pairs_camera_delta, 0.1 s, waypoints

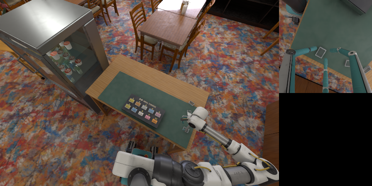R 394 278 1041, 0 48 87, 49 -76 42, 48, tips 0 -43 200, 21 12 200, -21 13 200. Base. Camera 1127, -1 -48 -88

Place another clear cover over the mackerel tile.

position x=+28 y=+17 z=+13 rotation rx=-0.8 ry=-0.3 rz=+0.1 grip=+1 thumb thumb_x=+0 thumb_y=+0 thumb_z=+0 index index_x=+0 index_y=+1 index_z=+0 middle middle_x=+0 middle_y=-1 middle_z=+0 | base forward=+0 left=-1 turn_left=+0.0
